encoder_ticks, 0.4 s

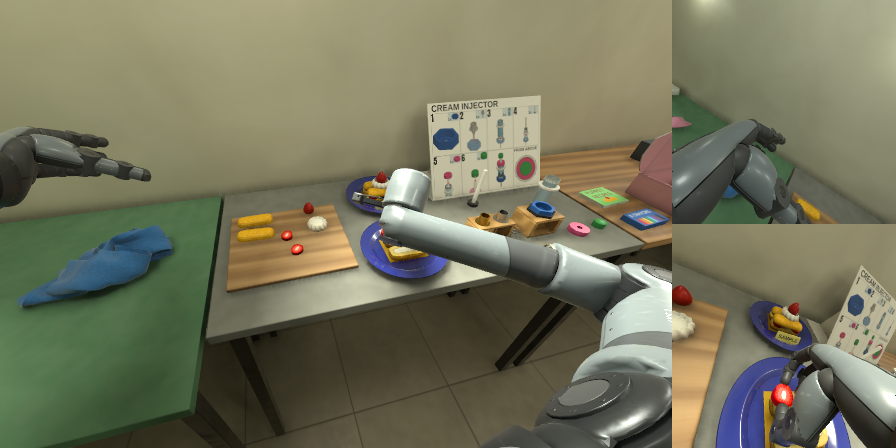R joints 18 73 -25 122 36 -86 87, 556 -362 48, 4 5 -100, 75 -66 0, 14, tips 17 24 107, 26 66 110, 6 44 73, -13 40 66. L joints 48 69 -12 121 -123 70 -75, 573 112 332, 49 -70 -52, -84 -55 -5, 96, tips 17 13 122, 29 -106 123, 6 -107 125, -18 -107 121. Torso joints 587. Base. Head -23 39. Camera 129 -34 503, 71 -31 -63, -40 -92 0
2255,2873,1763,3433,2462,1074,3032,14,17,24,107,26,66,110,6,44,73,-13,40,66,2593,2836,1909,3421,645,2844,1199,96,17,13,122,29,-106,123,6,-107,125,-18,-107,121,587,0,0,2048,1783,2493

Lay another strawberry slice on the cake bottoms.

2218,2876,1765,3417,2444,1115,3027,12,17,25,107,26,63,109,6,44,73,-13,40,66,2593,2836,1908,3421,645,2844,1199,96,17,13,122,29,-106,124,6,-107,125,-18,-107,121,587,0,0,2048,1783,2493
